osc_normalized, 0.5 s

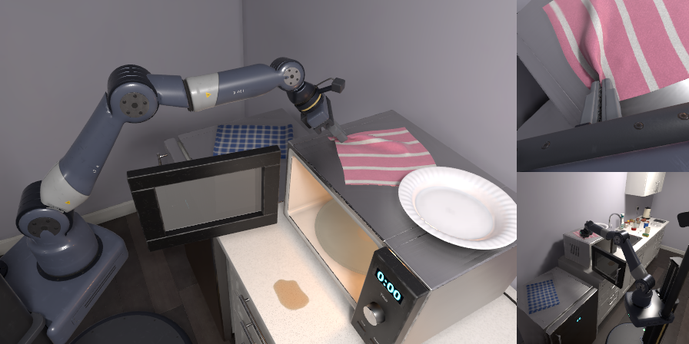R 449 -620 1217, 18 -65 -74, -97 -26 0, 3. Camera -360 -664 1761, 72 24 -65, 32 -95 0

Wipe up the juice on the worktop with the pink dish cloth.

[0.000, 0.000, 0.000, 0.000, 0.000, 0.000, 0.92]
